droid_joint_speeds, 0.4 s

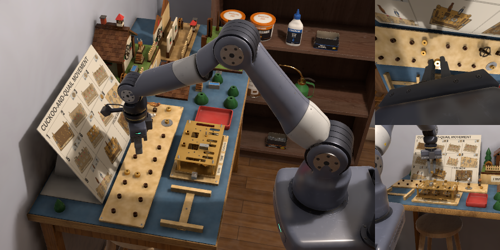R joints 20 50 69 0 61 -29, 565 -185 87, -1 -1 -100, 17 -99 0, 16. Torso joints 532. Camera 461 956 1160, -3 -76 -65, -100 3 0

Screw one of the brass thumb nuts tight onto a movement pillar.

[0.02, -0.27, 0.27, 0.01, -0.01, -1.72, 1.00, 0.000]
